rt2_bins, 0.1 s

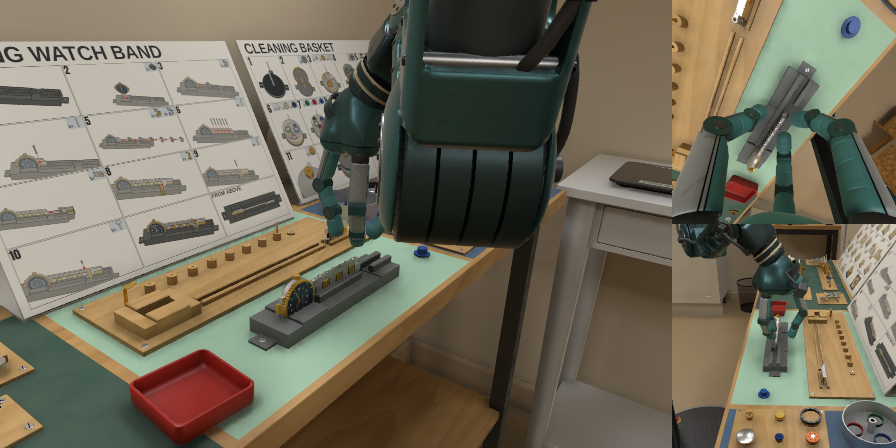R 217 -368 74, 0 0 -100, -94 35 0, 28, tips 0 -31 157, 16 9 153, -16 9 152. Base. Camera 88 206 295, 25 -90 -35, -96 -28 3

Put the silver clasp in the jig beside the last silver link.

0 136 113 128 128 128 128 215 128 128 128 128 128 128 128 128 128 128 128 128
